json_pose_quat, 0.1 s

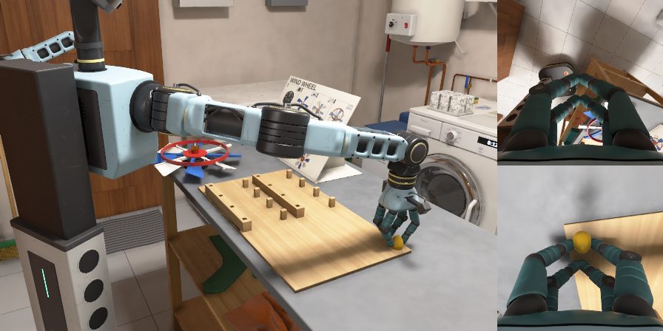R 301 -690 28, 0 0 -100, -80 61 0, 18, tips 18 -14 130, 19 20 131, -19 4 131, -19 -6 130. L 346 396 217, 0 1 -100, 99 -15 0, 0, tips 19 5 130, 19 -8 130, -19 -6 130, -19 7 131. Base. Camera -609 -862 553, 78 50 -37, 54 -84 0
{"right": {"position": [0.301, -0.690, 0.028], "rotation": [0.000, -0.444, 0.896, 0.001], "gripper": 0.018, "thumb": [0.018, -0.014, 0.130], "index": [0.019, 0.020, 0.131], "middle": [-0.019, 0.004, 0.131], "ring": [-0.019, -0.006, 0.130]}, "left": {"position": [0.346, 0.396, 0.217], "rotation": [0.003, -0.758, -0.653, 0.000], "gripper": 0.000, "thumb": [0.019, 0.005, 0.130], "index": [0.019, -0.008, 0.130], "middle": [-0.019, -0.006, 0.130], "ring": [-0.019, 0.007, 0.131]}, "base": [0.000, 0.000, 0.000]}

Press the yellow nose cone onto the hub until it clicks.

{"right": {"position": [0.301, -0.690, 0.029], "rotation": [0.001, -0.444, 0.896, 0.001], "gripper": 0.003, "thumb": [0.018, 0.011, 0.116], "index": [0.019, -0.021, 0.106], "middle": [-0.019, -0.034, 0.099], "ring": [-0.019, 0.030, 0.101]}, "left": {"thumb": [0.019, 0.004, 0.130], "index": [0.019, -0.004, 0.129], "middle": [-0.019, -0.004, 0.129], "ring": [-0.019, 0.003, 0.128]}}
